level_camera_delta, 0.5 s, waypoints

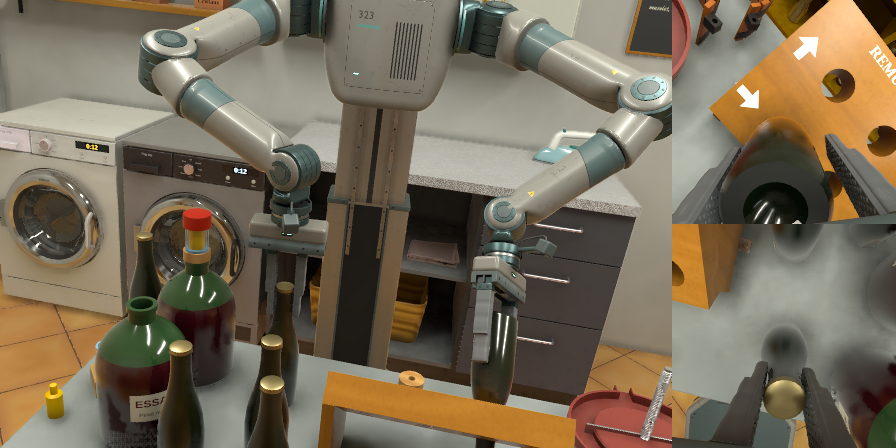R -43 543 947, 0 100 0, -100 0 8, 34. L 317 563 857, -11 74 -66, -65 -56 -52, 85. Base. Camera 744, 3 37 93, 100 -9 0

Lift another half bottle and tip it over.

R500486498500500500466 L502488512500500501500 B500500500
